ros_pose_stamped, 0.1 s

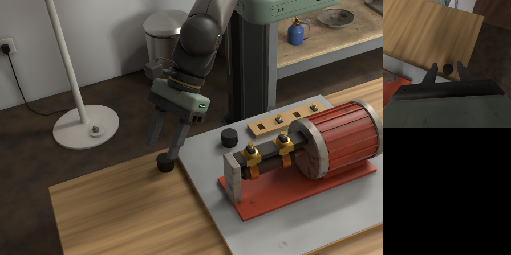R 576 -523 58, 26 -53 -81, -90 -43 -1, 48. Camera 1266 -674 706, -72 22 -65, 36 93 -8
pose: {position: {x: 0.5764, y: -0.5232, z: 0.0581}, orientation: {x: 0.803, y: -0.508, z: 0.266, w: 0.162}}
gripper: {position: 0.0479}

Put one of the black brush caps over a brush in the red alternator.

pose: {position: {x: 0.5764, y: -0.5231, z: 0.0537}, orientation: {x: 0.804, y: -0.507, z: 0.265, w: 0.162}}
